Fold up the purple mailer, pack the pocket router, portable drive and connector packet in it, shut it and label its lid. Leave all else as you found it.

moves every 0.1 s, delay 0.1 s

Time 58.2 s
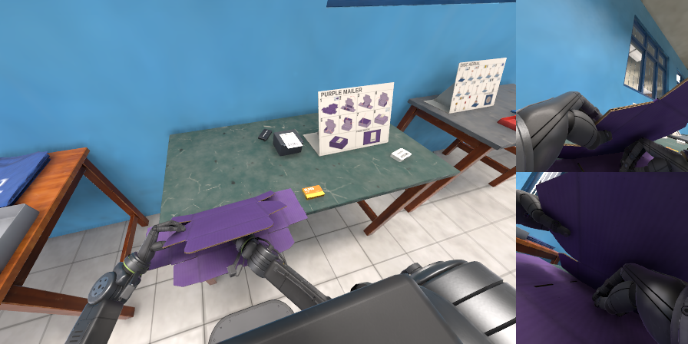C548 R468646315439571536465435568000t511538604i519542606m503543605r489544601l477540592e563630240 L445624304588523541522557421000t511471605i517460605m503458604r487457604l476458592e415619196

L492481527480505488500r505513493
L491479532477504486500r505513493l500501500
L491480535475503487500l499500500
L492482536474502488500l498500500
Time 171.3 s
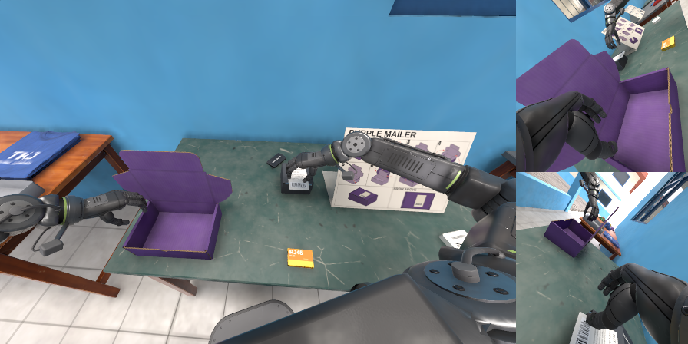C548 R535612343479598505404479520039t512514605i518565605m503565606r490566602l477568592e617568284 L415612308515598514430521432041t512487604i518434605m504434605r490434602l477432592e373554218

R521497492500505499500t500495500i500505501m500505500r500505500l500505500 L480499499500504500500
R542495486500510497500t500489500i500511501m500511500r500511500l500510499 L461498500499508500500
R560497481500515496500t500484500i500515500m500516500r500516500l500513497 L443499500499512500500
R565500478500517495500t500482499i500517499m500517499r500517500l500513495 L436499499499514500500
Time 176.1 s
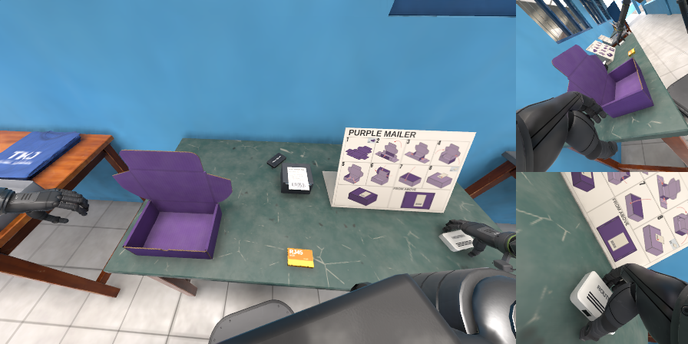C548 R670647303521598504482500598068t513499604i518579605m503580605r490580602l476581589e626565232 L372612307519598508411521460041t512487604i518434605m504434605r490434602l477432592e374555235

Rt500512500i500488500m500488500r500488500l501490503
Rt500503500i500499500m500499500r500494500
Rt501511500i500497500m500499500r500496500l500496500
Rt501521498i500493500m500497500r500498500
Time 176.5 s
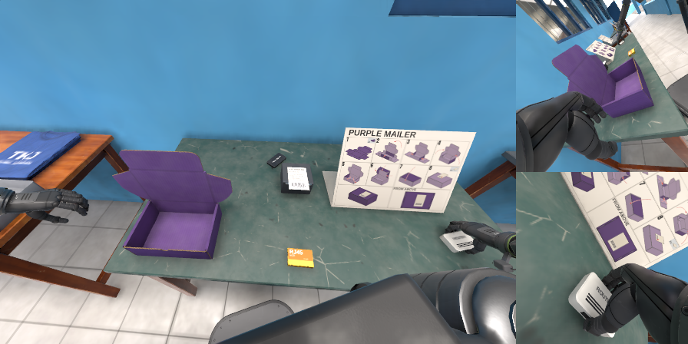C548 R670647303521598504482500598053t513507605i518572605m503573605r490571602l477570592e626565232 L372612307519598508411521460041t512487604i518434605m504434605r490434602l477432592e374555235

Rt501525497i500489500m500494500r500497500
Rt500522496i500488499m500494499r500496500
Rt500523496i500486499m500492499l500498500
R500499499
R500492499
R500483499m501493499
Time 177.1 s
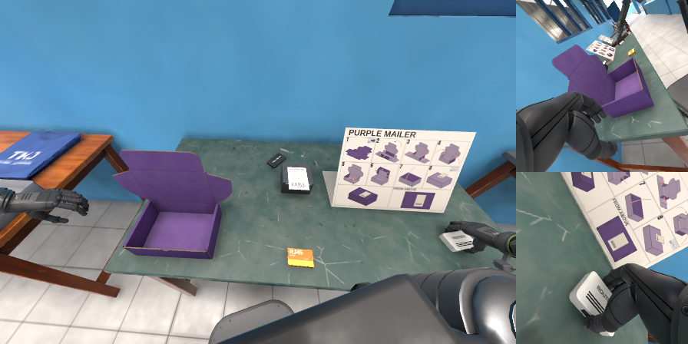C548 R670647303521598504482500598051t514509605i518572605m503572605r490571602l477568592e626564232 L372612307519598508411521460041t512487604i518434605m504434605r490434602l477432592e374555235

R500465499
R500451499
R499458499
R499474499
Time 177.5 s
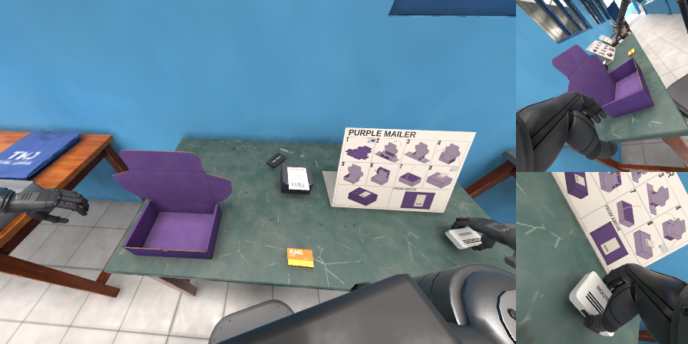C548 R670634303521598504482500598051t514509605i518572605m503572605r490571602l477568592e626556229 L372612307519598508411521460041t512487604i518434605m504434605r490434602l477432592e374555235

hold
hold
hold
hold
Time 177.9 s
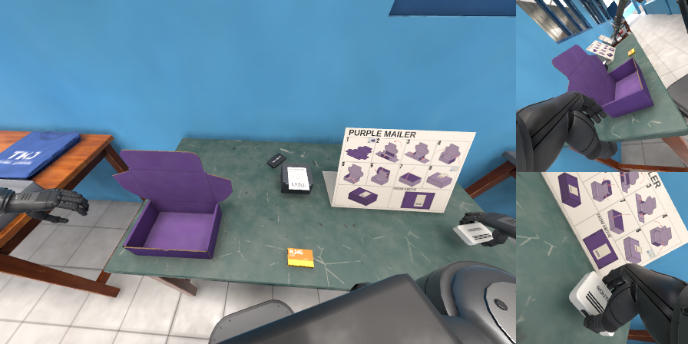C548 R670632303521598504482500598051t514509605i518572605m504572605r490571602l477568592e626555228 L372612307519598508411521460041t512487604i518434605m504434605r490434602l477432592e374555235

R480492503497494500500
R460485508494487500500t499523496
R442483512491481500500
R433486514490478501500
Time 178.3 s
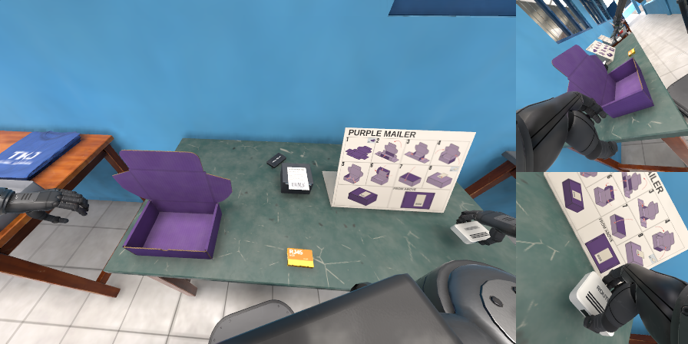C548 R660629305521598501471505596051t513509605i518572605m504572605r490572602l477568592e625549229 L372612307519598508411521460041t512487604i518434605m504434605r490434602l477432592e374555235

R429489514490477501500
R427492512490477502500e500476516
R427493510491477503500e500478518
R426494509491478503500e500482520
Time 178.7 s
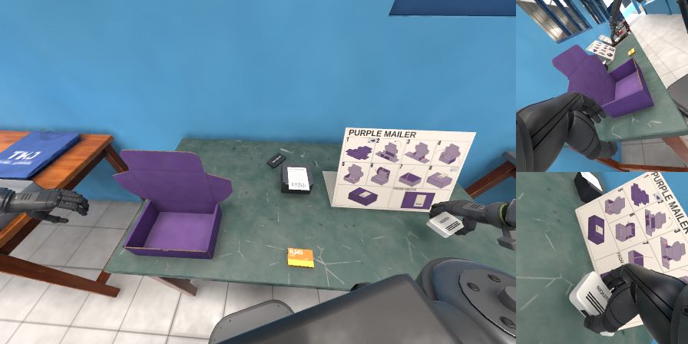C548 R641626309521598496451514586051t513509605i518572605m504572605r490572602l477568592e625540233 L372613307519598508411521460041t512487604i518434605m504434605r490434602l477432592e375555235

R425494507492479503500e500487520
R425494506492479503500e501492520
R425494504493480504500e501495522
R425495503494481504500
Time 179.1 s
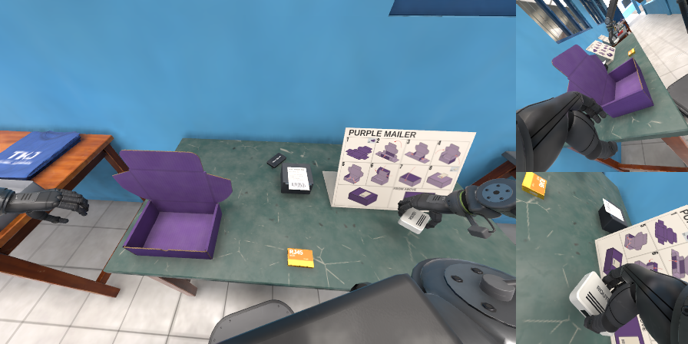C548 R614624312519598491430520569051t513509605i518572605m504572605r490572602l477568592e626536239 L372613307519598508411521460041t512487604i518434605m504434605r490434602l477432592e375555235

R426495501494482504500
R426495499495483504500
R426495498496484505500
R426495497497485505500
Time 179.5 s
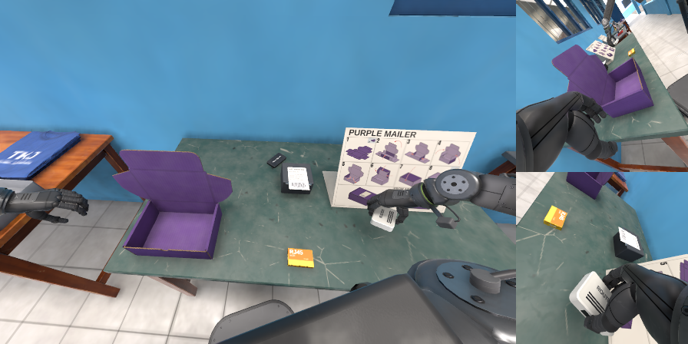C548 R593623312518598489419521555051t513509605i518572605m504572605r490572602l477568592e626537247 L372612307519598508411521460041t512487604i518434605m504434605r490434602l477432592e375555234

R426495495497486505500
R426495494498486504500
R426494494499487504500
R426494494500488505500
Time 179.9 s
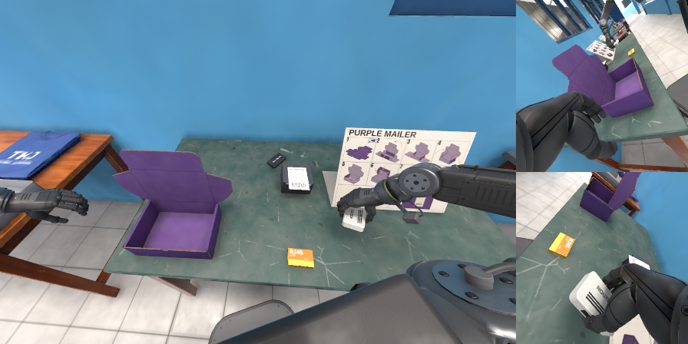C548 R569621311515598489410519540051t513509605i518572605m504572605r490572602l477568592e626543258 L372612307519598508411521460041t512487604i518434605m504434605r490434602l477432592e375555234

R427495493501489505500
R427495493502490505500
R427495493503491505500
R426495493503492504500
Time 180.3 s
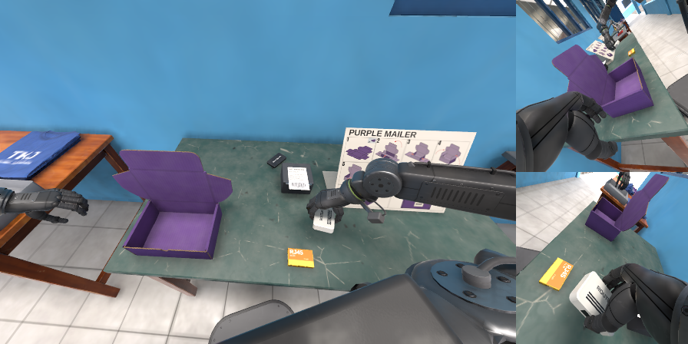C548 R546620309512599491405514529051t513509605i518572605m504572605r490572602l477568592e623556274 L372612307519598508411521460041t512487604i518434605m504434605r490434602l477432592e375555234

R426495493504492504500e467547558
R426495493505492504500
R427496494506493504500
R427496495506493504500
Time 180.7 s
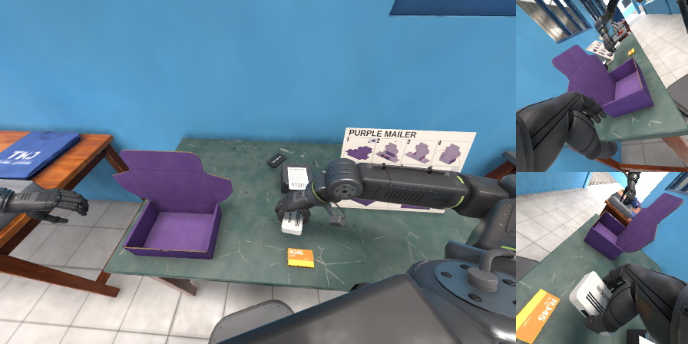C548 R519619307509600497402509520051t513509605i518572605m504572605r490572602l477568592e611571292 L372613307519598508411521460041t512487604i518434605m504434605r490434602l477432592e375555234

R427497496506494504500
R427497497506494504500
R427497499507495503500
R427498500507495503500e425520533
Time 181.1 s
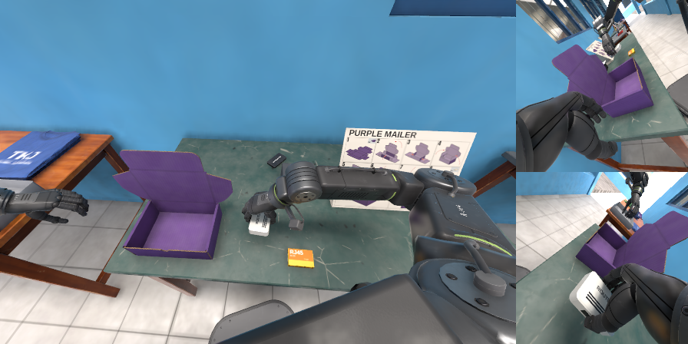C548 R495618307505600504401505514051t513509605i518572605m504572605r490572602l477568592e590583307 L372613307519598508411521460041t512487604i518434605m504434605r490434602l477432592e375555234

R427499501508495502500e425506531
R427500503508496502500e427500526
R428502505508496502500i499487499m499493499r501495499e428499519
R429505507508496502500e430502511
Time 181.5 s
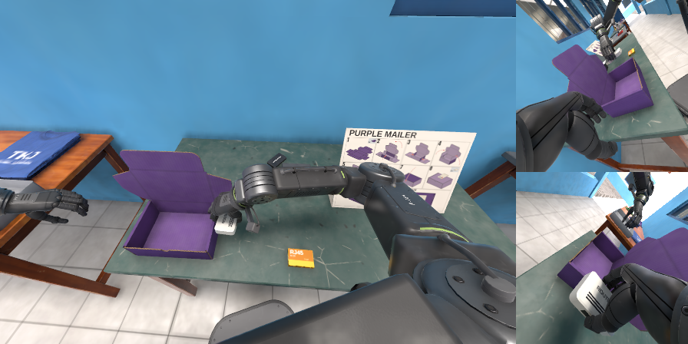C548 R471618308504599512400502509051t513509605i518572605m503572605r490572602l477568592e566585316 L372613307519598508411521460041t512487604i518434605m504434605r490434602l477432592e375555234

R432512509508496502500e435505503
R438521509508496502500e442508497
R457534507
R477546504e481526486
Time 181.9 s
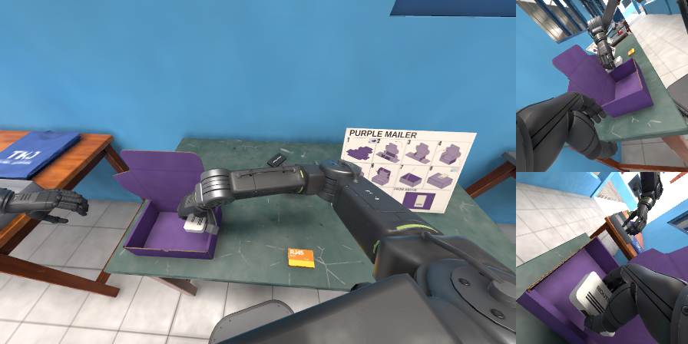C548 R452622311502598519400501506051t513509605i517572605m502572605r490571602l477568592e547587316 L372613307519598508411521460041t512487604i518434605m504434605r490434602l477432592e375555234

R493555502e496532483
R501557501e502531482
R503549500
R503537500
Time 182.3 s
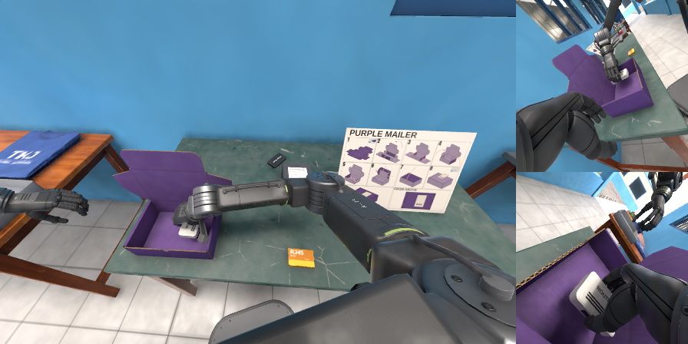C548 R448640312501598520400500505051t513509605i517572605m502572605r490571602l477568592e545596311 L372613307519598508411521460041t512487604i518434605m504434605r490434602l477432592e375555234

R503523500
Rt499517498i500490500m501495500r501497500
Rt500506500i500497500m500498500r500499500
Rt500499500i500501500m500501500r500501500l500501500
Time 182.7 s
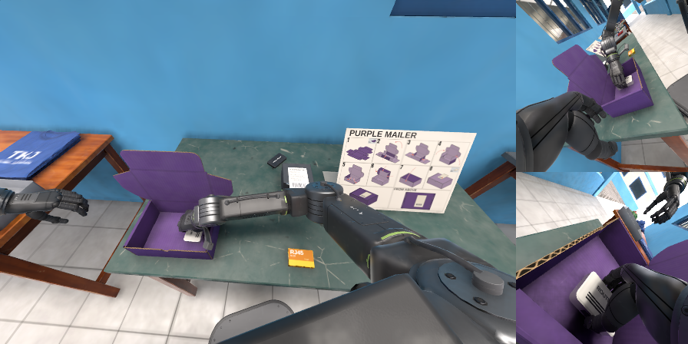C548 R448646312501598521400500505051t513508605i517572606m503572605r490572602l477568592e546599310 L372613307519598508411521460041t512487604i518434605m504434605r490434602l477432592e375555234

Rt500499500i500501500r500501500l500502500
Rt500499500i500502500m500502500r500502500l500503500
Rt500498500i500502500m500503500r500503500l500503500
Rt500493500i500506500m500506500r500506500l500506500
Rt500492500i500507500m500507500r500507500l501508498
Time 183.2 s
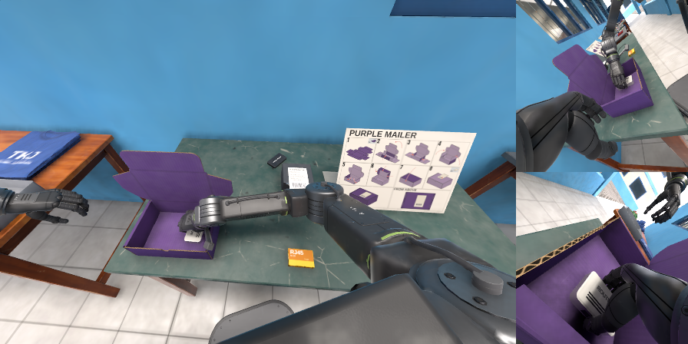C548 R448646312501598521400500505059t513504605i517576606m502576605r490575602l476572592e546599310 L372613307519598508411521460041t512487604i518434605m504434605r490434602l477432592e375555234

Ri500505500m501504500
Rt500497500i500501500l500505498
hold
Rt500501500
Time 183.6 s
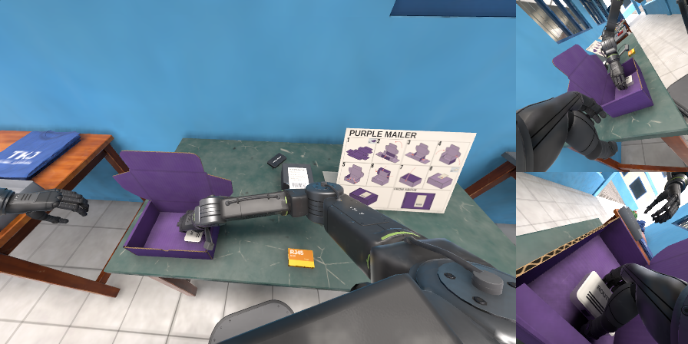C548 R448646312501598521400500505069t513498605i517580606m503580605r490580602l477579590e546599310 L372613307519598508411521460041t512487604i518434605m504434605r490434602l477432592e375555234

hold
hold
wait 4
R502492499
R502483499
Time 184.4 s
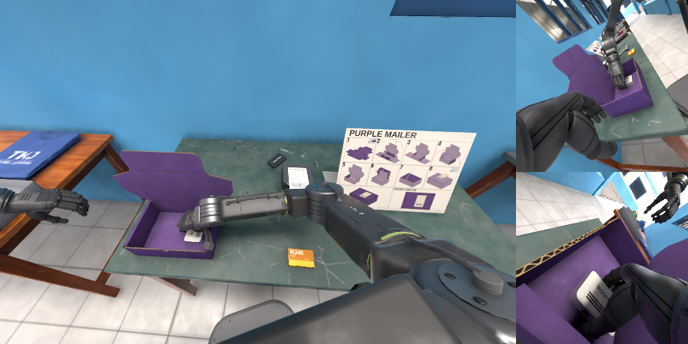C548 R449646312501598521400500505068t513499605i517580606m503580605r490581602l477580590e546599310 L372613307519598508411521460041t512487604i518434605m504434605r490434602l477432592e375555234

R502469499
R501458499
R501450500
R503446499t500496500i500503500m500503500r500503500l500503498
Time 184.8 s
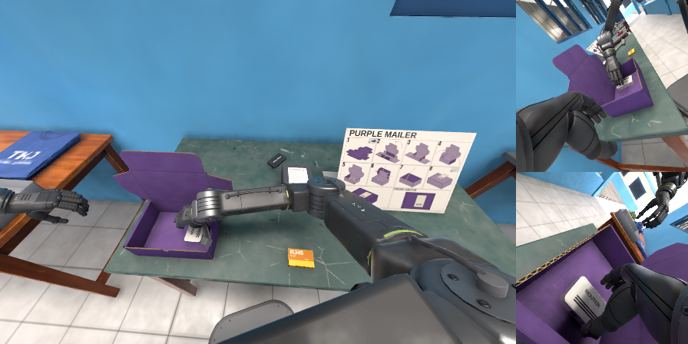C548 R449635312501598521400500505068t513499605i517580606m503580605r490581602l477580590e546594312 L372613307519598508411521460041t512487604i518434605m504434605r490434602l477432592e375555234

R515446492501499500500t500495500i500505500m500505500r500505500l500505498
R529447486e518468517
R545453481502499499500e533457520
R557460480502499499500e545449519
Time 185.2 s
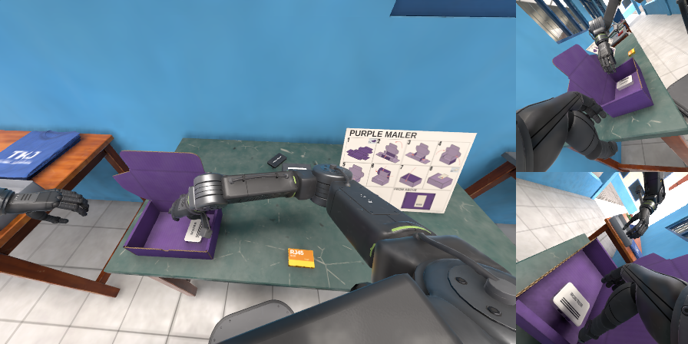C548 R458616308500597523400499504078t513494605i517585606m503585605r490585602l477584588e551585318 L372613307520598508411521460041t512487604i518434605m504434605r490434602l477432592e375555234

R565467484e556448513
R569472491501500499500e562456503
R571477501e570467492
R571481512500502498500e575474483
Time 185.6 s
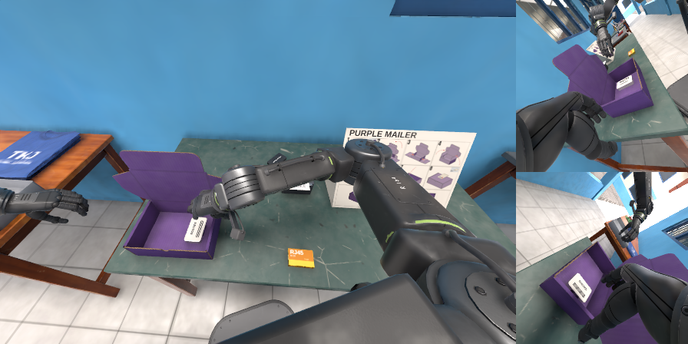C548 R476608306500597524400499504078t513494605i517585606m503585605r490585602l477584588e570571320 L372613307520598508411521460041t512487604i518434605m504434605r490434602l477432592e375555234

R568486524500503499500e576479474
R565490534500504499500e571485467
R559495544501506499500
R554500551501507499500
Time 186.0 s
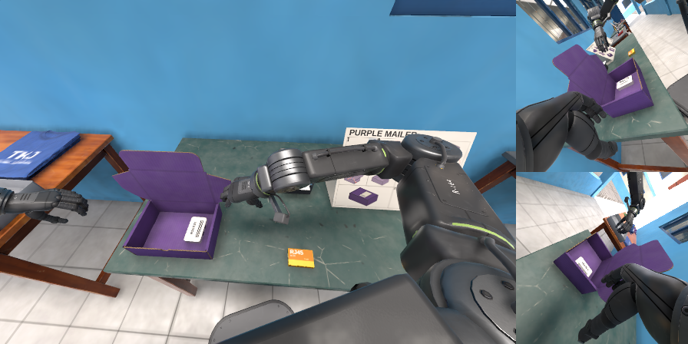C548 R497604315502597525400500507078t513494605i517585606m503585605r490585602l477584588e593565311 L372612307519598508411521460041t512487604i518434605m504434605r490434602l477432592e375555234

R548504557501509500500
R542507561500510500500
R536510564500512500500
R531512566500513500500
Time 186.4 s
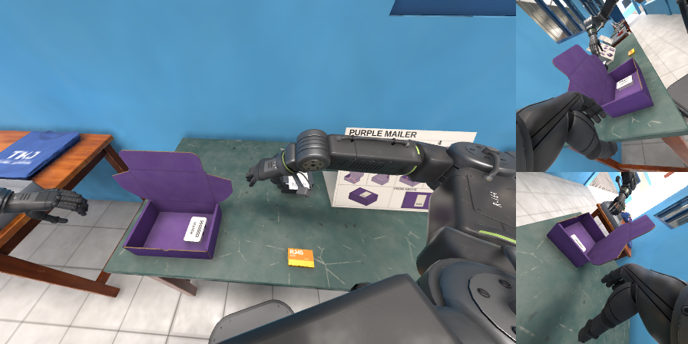C548 R510605334504597524402500518078t513494605i517585606m503585605r490585602l477584588e604563303 L372612307519598508411521460041t512487604i518434605m504434605r490434602l477432592e375555234

R526515568500514500500
R522516569500515501500
R519518570500516501500
R516520570500517501500e478507517
